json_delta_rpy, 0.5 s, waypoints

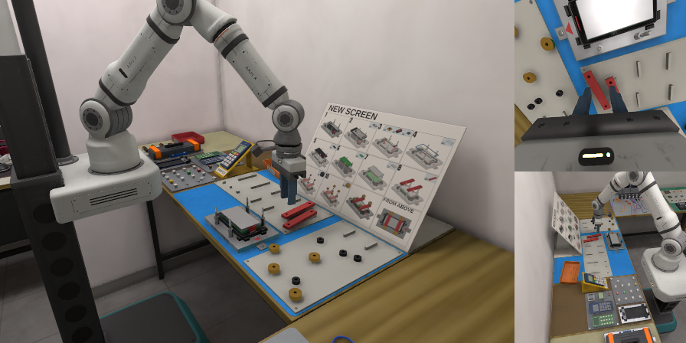R 414 -419 906, 0 0 -100, 19 98 0, 34. Base. Camera -90 -1068 1305, 49 79 -37, 84 -54 -3

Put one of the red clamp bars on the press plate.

{"arm": {"position": {"x": 24.9, "y": -12.2, "z": -12.1}, "rotation": {"roll": 0.1, "pitch": 0.0, "yaw": 19.6}}, "base": {"forward": 0.1, "left": 0.0, "turn_left": 0.0}}
